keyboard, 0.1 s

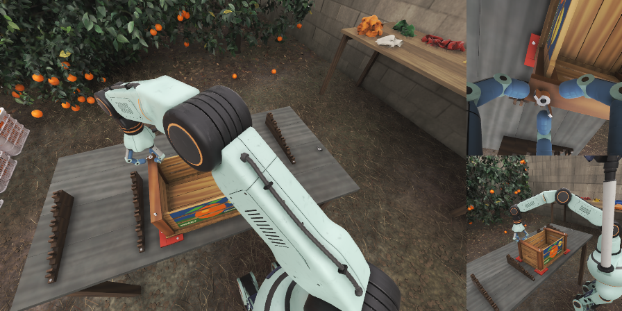R -302 537 406, 0 100 -1, 11 -1 -99, 38, tips 0 -27 132, 23 13 132, -23 13 133. Base. Head -18 52. Camera 721, 0 79 62, 100 0 0

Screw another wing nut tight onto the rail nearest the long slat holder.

-
